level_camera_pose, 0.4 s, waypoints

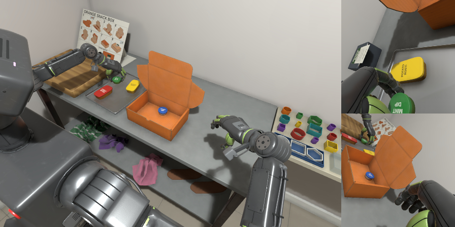R 201 526 426, -13 94 32, -31 -35 88, 60, tips 15 9 125, 21 84 125, 4 84 125, -13 85 121, -27 87 110. L -276 657 922, -4 98 17, -97 1 -25, 42, tips 15 -18 124, 24 -74 125, 6 -76 125, -10 -43 56, -22 -42 51. Base. Camera 1564, 4 70 71, 100 -6 0
R550632356487594532469465588060t500500500i500500500m500500500r500500500l500500500 L431664480496598517403501475042t500500500i500500500m500500500r500500500l500500500 B500500500

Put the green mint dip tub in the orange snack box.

R550632356487594532469465588061 L437649448503598517402500518027t501480496i499510498m500511497
